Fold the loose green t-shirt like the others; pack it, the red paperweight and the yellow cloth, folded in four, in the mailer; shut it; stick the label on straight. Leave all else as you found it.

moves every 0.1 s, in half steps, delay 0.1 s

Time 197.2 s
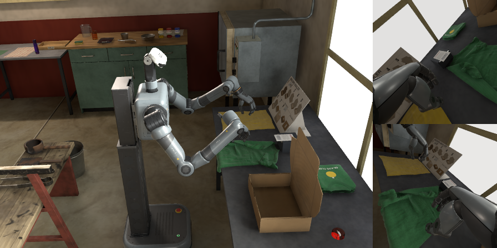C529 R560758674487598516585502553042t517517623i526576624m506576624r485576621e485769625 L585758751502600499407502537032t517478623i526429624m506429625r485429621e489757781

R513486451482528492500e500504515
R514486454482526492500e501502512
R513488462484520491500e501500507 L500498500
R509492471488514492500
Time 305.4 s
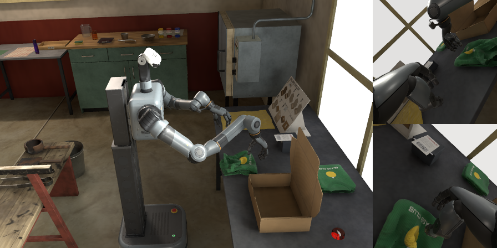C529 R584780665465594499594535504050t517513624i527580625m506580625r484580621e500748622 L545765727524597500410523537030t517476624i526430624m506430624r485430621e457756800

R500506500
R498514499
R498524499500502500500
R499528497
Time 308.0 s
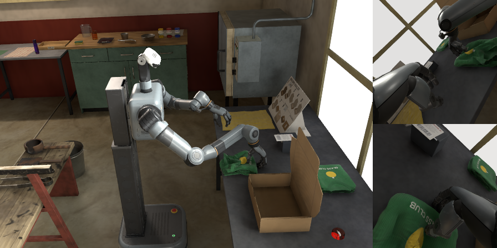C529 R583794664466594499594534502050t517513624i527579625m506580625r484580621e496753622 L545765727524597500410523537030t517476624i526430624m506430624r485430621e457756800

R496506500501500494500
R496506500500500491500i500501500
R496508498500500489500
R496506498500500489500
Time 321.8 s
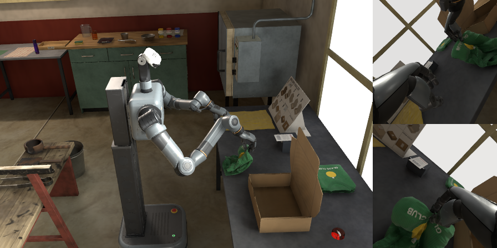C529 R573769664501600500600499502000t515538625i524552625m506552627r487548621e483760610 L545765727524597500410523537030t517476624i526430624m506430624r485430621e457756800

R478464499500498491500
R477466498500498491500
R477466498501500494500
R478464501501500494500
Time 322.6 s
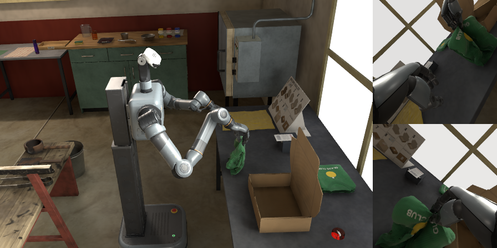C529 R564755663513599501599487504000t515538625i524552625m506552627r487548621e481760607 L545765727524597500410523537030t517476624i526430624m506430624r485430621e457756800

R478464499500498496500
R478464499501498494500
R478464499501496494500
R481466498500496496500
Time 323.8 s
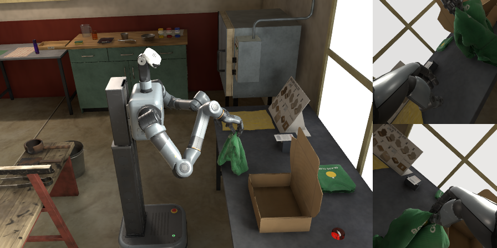C529 R557742663520598501598480507000t515538625i524552625m506552627r487548621e481759605 L545765727524597500410523537030t517476624i526430624m506430624r485430621e457756800

hold
hold
hold
hold
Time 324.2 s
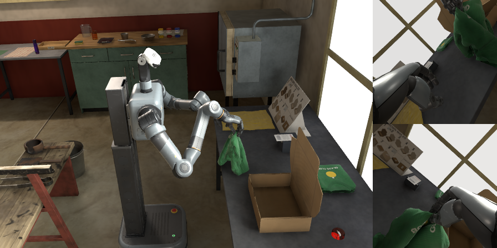C529 R557742663520598501598480507000t515538625i524552625m506552627r487548621e481759605 L545765727524597500410523537030t517476624i526430624m506430624r485430621e457756800

hold
hold
L495502502497506497500
L487502505494512495500
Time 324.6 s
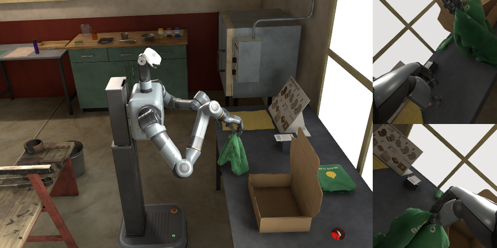C529 R557742663520598501598480507000t515538625i524552625m506552627r487548621e481759605 L545765727525597499411524538030t517476624i526430624m506430624r485430621e455756800

L478502510492518494500
L475502513489524491500
L477504512489522491500
L480502511489518491500e457438547
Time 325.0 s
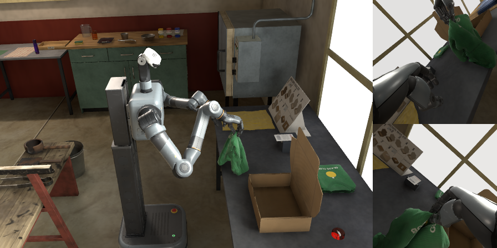C529 R557742663520598502598480507000t515538625i524552625m506552627r487548621e481759605 L541765728529595489418531548030t517476624i526430624m506430624r485430621e447753804

L481504509490518493500e481380572
L475506511490522493500e481368566
L472506514488524492500e470402539
L472504514485526489500
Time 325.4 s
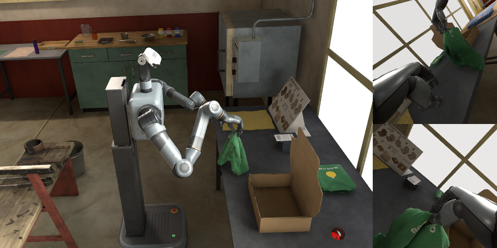C529 R557742663520598501598480507000t515538625i524552625m506552627r487548621e481759605 L536766730533592478428539557030t517476624i526430624m506430624r485430621e440733816

L475504513487526490500
L481504509490520493500
L487502505491514496500
L492502503
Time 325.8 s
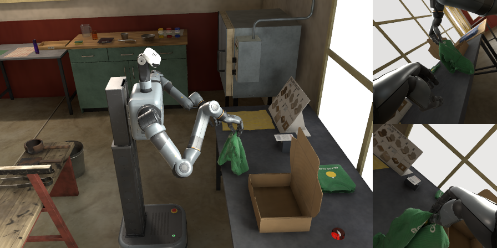C529 R557742663520598501598480507000t515538625i524552625m506552627r487548621e481759605 L531767732534587465441549564030t517476624i526430624m506430624r485430621e435718820

hold
hold
hold
hold
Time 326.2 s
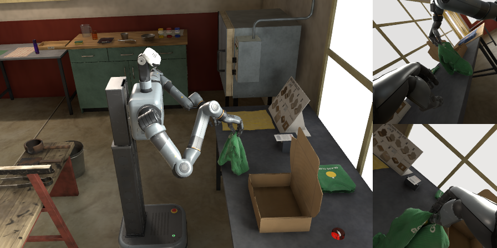C529 R557742663520598501598480507000t515538625i524552625m506552627r487548621e481759605 L531767732533587463442550564030t517476624i526430624m506430624r485430621e435715821

hold
hold
hold
hold
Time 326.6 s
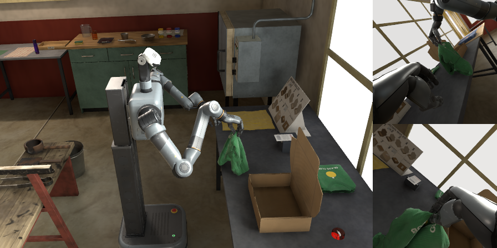C529 R557742663520598501598480507000t515538625i524552625m506552627r487548621e481759605 L531767732533587463442550564030t517476624i526430624m506430624r485430621e435715821

hold
hold
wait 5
R492500503
R482498505
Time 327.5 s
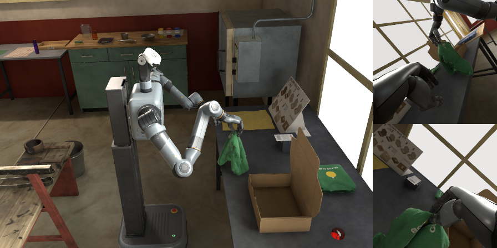C529 R556742663520598501598480507000t515538625i524552625m506552627r487548621e481759605 L531767732533587463442550564030t517476624i526430624m506430624r485430621e435715821

R474498510
R466500511499500502500
R464500512498500504500
R463500514
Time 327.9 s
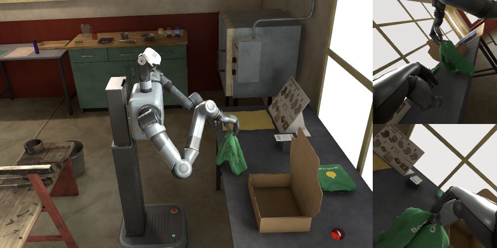C529 R550742665519598501598481507000t515538625i524552625m506552627r487548621e480760606 L531767732533587463442550564030t517476624i526430624m506430624r485430621e435715821

R463502514500500504500
R464508512
R466512511500498504500
R470516509499500506500
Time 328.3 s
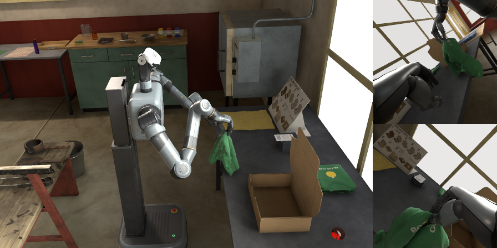C529 R542743668517599501598483507000t515538625i524552625m506552627r487548621e478762607 L531767732533587463442550564030t517476624i526430624m506430624r485430621e435715821

R482524507499500506500
R496530505499502506500
R512532499499502506500
R521530496499502506500
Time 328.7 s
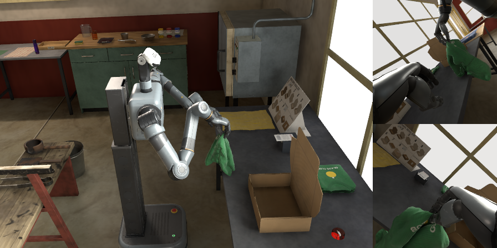C529 R540748669513599501599487507000t515538625i524552625m506552627r487548621e476763607 L531767732533587463442550564030t517476624i526430624m506430624r485430621e435715821

R530522496499502506500
R535516496499502506500
R538512497502502505500
R539510496502502505500
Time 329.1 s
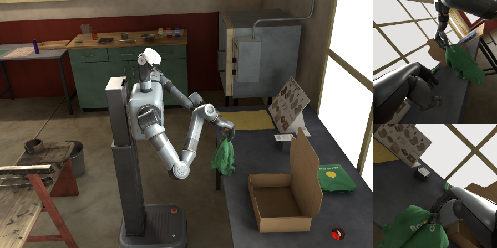C529 R546753668508600500600492505000t515538625i524552625m506552627r487548621e477763607 L531767732533587463442550564030t517476624i526430624m506430624r485430621e435715821

R537510495
R535510496498500504500e518490499
R530508496e516490498
R523504497501502503500e511494500
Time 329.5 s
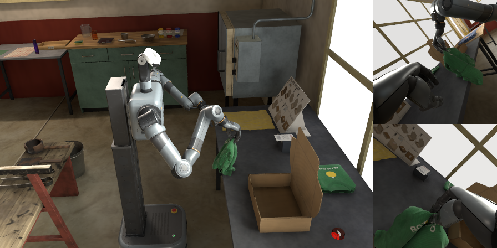C529 R554755667504600500600496505000t515538625i524552625m506552627r487548621e480761608 L531767732533587463442550564030t517476624i526430624m506430624r485430621e435715821

hold
R503500499
hold
hold
hold
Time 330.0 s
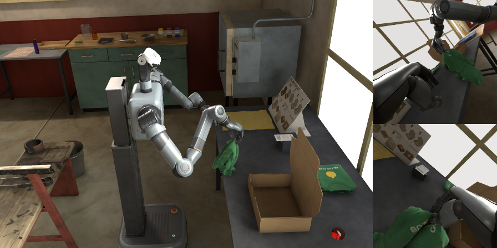C529 R556756667504600500600496504000t515538625i524552625m506552627r487548621e481760609 L531767732533587463442550564030t517476624i526430624m506430624r485430621e435715821

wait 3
R506502501
R514506498499500502500
R523510497
R530512496500502504500
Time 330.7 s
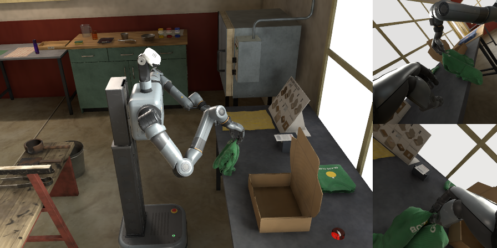C529 R559757667503600500600497504000t515538625i524552625m506552627r487548621e482760609 L531767732533587463442550564030t517476624i526430624m506430624r485430621e435715821

R534514498500502504500
R534514498500500504500
R532514497500500504500
R533514495
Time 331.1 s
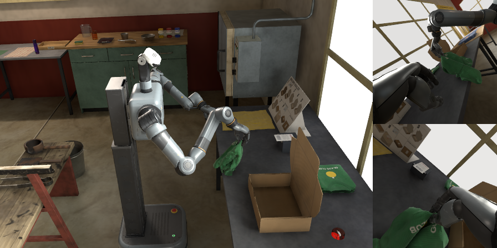C529 R565760666499600500600501503000t515538625i524552625m506552627r487548621e485759610 L531767732533587463442550564030t517476624i526430624m506430624r485430621e435715821

R532514497501502503500
R532516497500502504500
R532518497500500504500
R529518498500500504500
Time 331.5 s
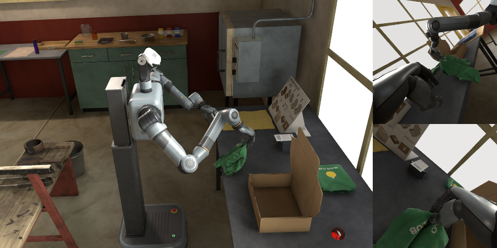C529 R572763665496600500600504502000t515538625i524552625m506552627r487548621e488757612 L531767732533587463442550564030t517476624i526430624m506430624r485430621e435715821

R528520497500502504500
R528524497500502504500
R526526496499502506500
R523526497499500506500
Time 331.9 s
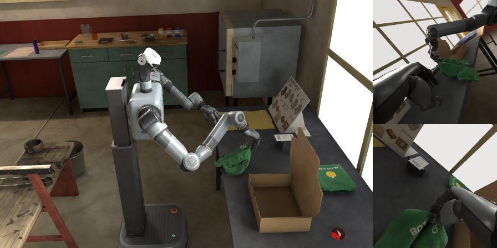C529 R579769665491600500600509501000t515538625i524552625m506552627r487548621e491755615 L531767732533587463442550564030t517476624i526430624m506430624r485430621e435715821

R523526497500500504500
R523526497500502504500
R523528497501502507500
R523528497501500507500
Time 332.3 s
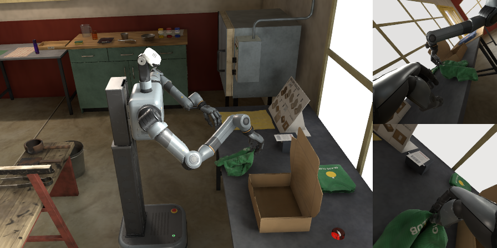C529 R583774664487599500599513501000t515538625i524552625m506552627r487548621e493754616 L531767732533587463442550564030t517476624i526430624m506430624r485430621e435715821

R523528497499500506500
R521530498499502506500
R519530497500502504500
R519532497501500503500
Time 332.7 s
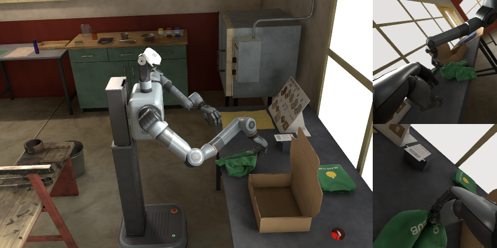C529 R588781664482598500598518500000t515538625i524552625m506552627r487548621e496752620 L531767732533587463442550564030t517476624i526430624m506430624r485430621e435715821

R516532498500500504500
R513532499500500504500
R513532499500500504500
R513532499500500504500
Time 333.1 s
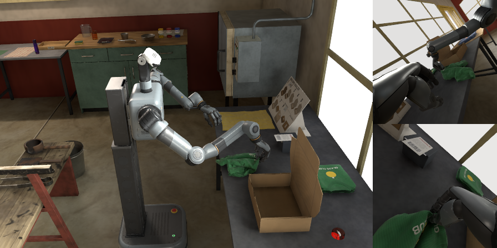C529 R591787663479598500598521500000t515538625i524552625m506552627r487548621e497751622 L531767732533587463442550564030t517476624i526430624m506430624r485430621e435715821

R512526499
R509518500499500502500
R504510500
hold
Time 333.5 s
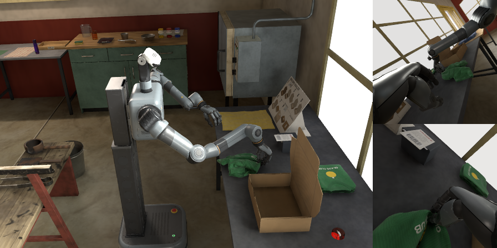C529 R593792663476597499597524501000t515538625i524552625m506552627r487548621e499750624 L531767732533587463442550564030t517476624i526430624m506430624r485430621e435715821

hold
R499500497
hold
hold
hold
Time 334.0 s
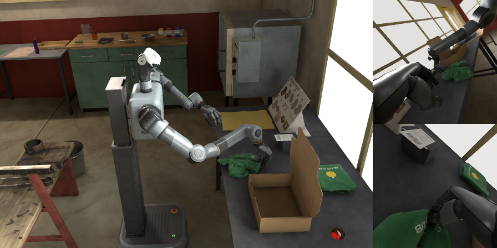C529 R593792663476597499597524500000t515538625i524552625m506552627r487548621e499750624 L531767732533587463442550564030t517476624i526430624m506430624r485430621e435715821

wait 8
Rt505529486i499488494m500492494r500505501
Rt503505496i501507500m500508498r498517502
Rt502484499i502517501m500516499r498525500
Rt502478500i502521501m500521500r498521500
Rt501477501i502519500m500517500r499509499
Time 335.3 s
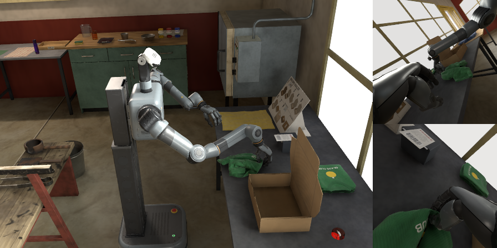C529 R593792663476597499597524500015t517532623i525563625m506564625r486567622e499750624 L531767732533587463442550564030t517476624i526430624m506430624r485430621e435715821

Rt500490500i501509499m500509499r499505499
hold
Rt500501500
hold
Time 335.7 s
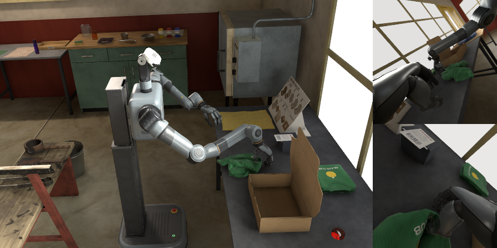C529 R593792663476597499597524500043t517517624i526576624m506576624r485575621e499750624 L531767732533587463442550564030t517476624i526430624m506430624r485430621e435715821

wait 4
R500486500501498498500
R501470498502496495500
R500452496501494492500
R497444492500492489500
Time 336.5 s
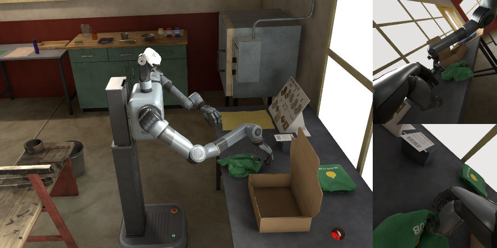C529 R593789663478598500598522502042t517518624i526576624m506576624r485576621e499750623 L531767732533587463442550564030t517476624i526430624m506430624r485430621e435715821

R489444484500484489500
R482452477502478490500e484500453
R474458469502474490500
R470460465503472488500
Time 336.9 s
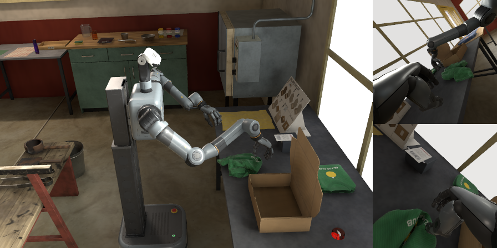C529 R591777659487599499598513515042t517518624i526576624m506576624r485576621e495750613 L531767732533587463442550564030t517476624i526430624m506430624r485430621e435715821

R468462464503472488500
R468466464502472490500
R465474460502474490500
R465480456504474491500
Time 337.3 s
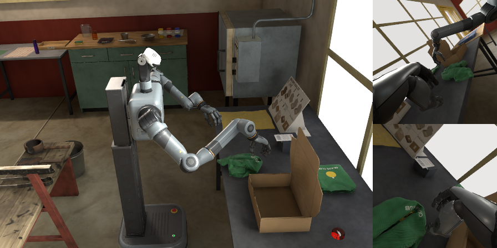C529 R585770652495600499594506533042t517518624i526576624m506576624r485576621e490752605 L531767732533587463442550564030t517476624i526430624m506430624r485430621e435715821

R462484452504472491500
R463488455504474491500
R470494465503478493500
R478496475504484495500
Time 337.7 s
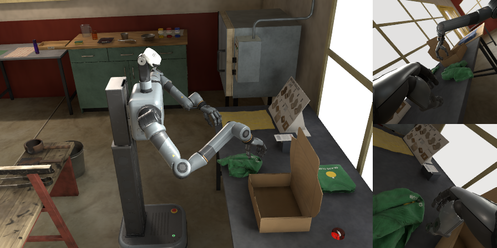C529 R578767643502600501586498551042t517518624i526576624m506576624r485576621e480753596 L531767732533587463442550564030t517476624i526430624m506430624r485430621e435715821

R489498486
R498498495500498500500
hold
R500500500
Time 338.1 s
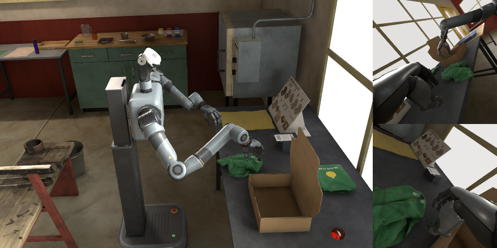C529 R575766639504600503582495558042t517518624i526576624m506576624r485576621e476753593 L531767732533587463442550564030t517476624i526430624m506430624r485430621e435715821

L501500498t500503500i500497501m500497501r500497500
L503500484502498501500t500505500i500495501m500495501r500495500
L508502468505494504500i500496500m500496500
L513502447508488508500
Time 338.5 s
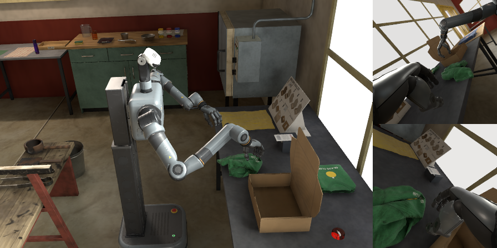C529 R575766639504600503582495558042t517518624i526576624m506576624r485576621e476753593 L531767731533587463441550564035t517479624i526427625m506427625r485427621e435717820

L516502430509486509500
L517502422509484510500
L516504424510484511500
L515504426510484511500
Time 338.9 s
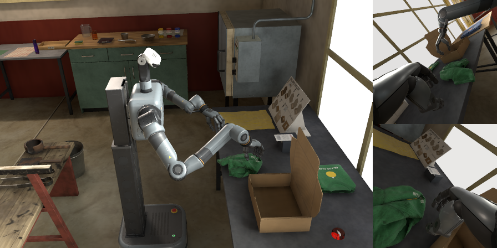C529 R575766639504600503582495557042t517518624i526576624m506576624r485576621e476753593 L535768716530592473431540560039t517481624i526425625m506425624r485425621e448745810

L515506426510484511500
L513508427510482511500
L512510429510480513500
L509512430509478515500
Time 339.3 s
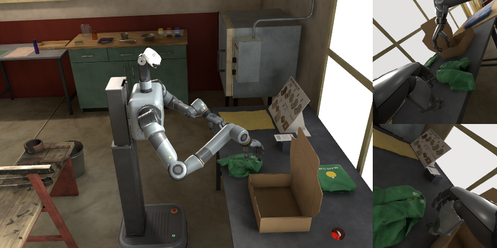C529 R575766639504600503582495557042t517518624i526576624m506576624r485576621e476753593 L537770702525595482422531554039t517481624i526425625m506425624r485425621e461756798

L509516432508478517500
L508516433506476516500
L507516435507476514500
L505516439509476515500e548504416
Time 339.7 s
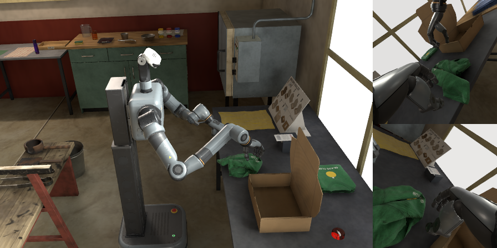C529 R575766639504600503582495557042t517518624i526576624m506576624r485576621e476753593 L539773687516598491411518541039t517481624i526425625m506425624r485425621e475764778

L506518443509478515500
L505526445505482513500
L504532447503486512500
L502532457502490510500
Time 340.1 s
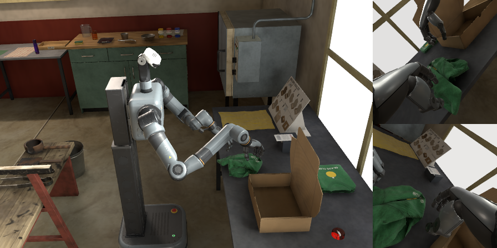C529 R575766639504600503582495557042t517518624i526576624m506576624r485576621e476753593 L540778673504600499403504525039t517481624i526425625m506425624r485425621e484764757

L502528470502494505500
L502516486501496503500
hold
hold
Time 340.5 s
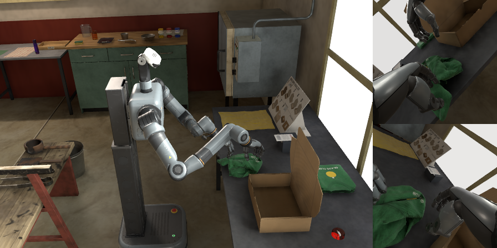C529 R575766639504600503582495557042t517518624i526576624m506576624r485576621e476753593 L540783668500600501402500521039t517481624i526425625m506425624r485425621e484764753

L499500502
hold
L500506500
L501514503
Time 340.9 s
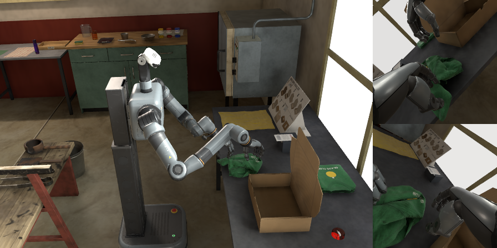C529 R575766639504600503582495557042t517518624i526576624m506576624r485576621e476753593 L540783668500600500402500521039t517481624i526425625m506425624r485425621e484764753

L503526503499498497500
L505534504499496497500
L504538506
L504540506498498499500
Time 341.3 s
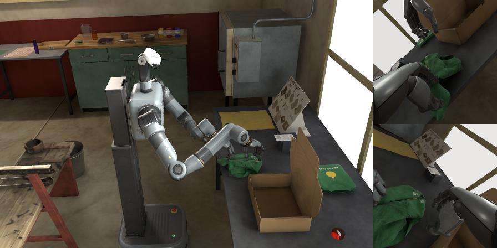C529 R575766639504600503582495557042t517518624i526576624m506576624r485576621e476753593 L541788669501600500402501519039t517481624i526425625m506425624r485425621e483766754

L503534503498498499500
L503526503499498497500
L501514503e500500504
L499506502500498500500e503498503
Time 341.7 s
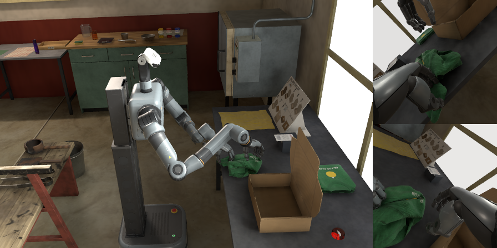C529 R575766639504600503582495557042t517518624i526576624m506576624r485576621e476753593 L542795670502600499402502518039t517481624i526425625m506425624r485425621e480767755

L500502500
hold
hold
L500502500
L500504500
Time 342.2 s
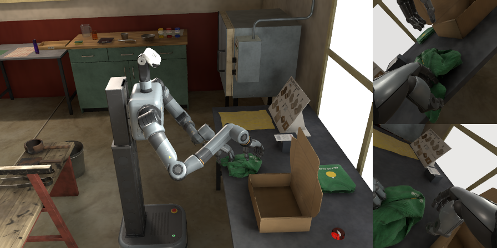C529 R575766639504600503582495557042t517518624i526576624m506576624r485576621e476753593 L542796670502600499402502517039t517481624i526425625m506425624r485425621e481767756

Lm500499501
L500504500
L500506500
hold
hold
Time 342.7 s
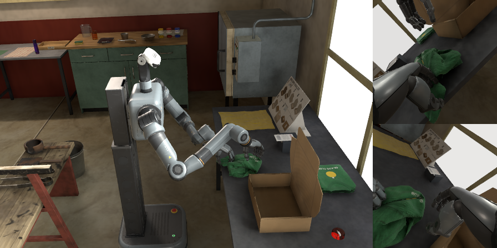C529 R575766639504600503582495557042t517518624i526576624m506576624r485576621e476753593 L542796670503600499402503517040t517481624i526425625m506426625r485425621e481767756

L499506502
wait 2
Lt500496500i500502500m500502500r500502500
L500508500t500494500i500505500m500505500r500505500
Lt500494500
Lt500495500i500505500m500505500r500504500
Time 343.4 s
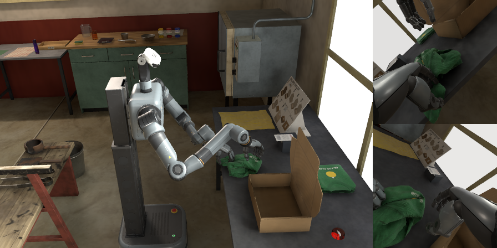C529 R575766639504600503582495557042t517518624i526576624m506576624r485576621e476753593 L542797670503600499402503517032t517477624i526428625m506428624r485428621e481767756

Lt500495500i500505500m500504500r500504500
L499508502t500495499i500505500m500504500r500504500
Lt500495500i500505500m500504501r500504500
Lt500496500i500505500m500504501r500504500
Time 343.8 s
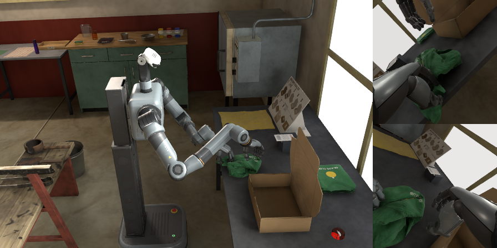C529 R575766639504600503582495557042t517518624i526576624m506576624r485576621e476753593 L542797669503600499402503517023t517472624i525433625m506433624r486433621e481767756

Lt500496500i499505500m500504501r500504500
Lt500495500i499506500m500505500r500504500
Lt500495500i499506500m500505500r500504500
Lt500495500i499506500r500504500
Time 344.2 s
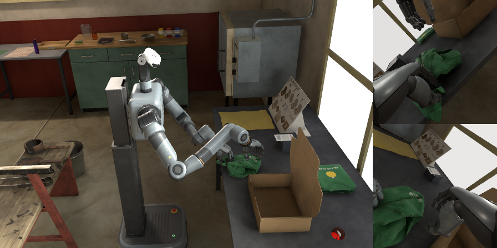C529 R575766639504600503582495557042t517518624i526576624m506576624r485576621e476753593 L542797670503600499402503517013t517467624i525438625m506438624r486437621e481767756

L497508501t500495500i499507500m500504501r500504500
Lt500494499i499508499m500504500r500505500
Lt500493499i499509498m500504500r500505500
Lt500493499i499508498m500504500r500505500
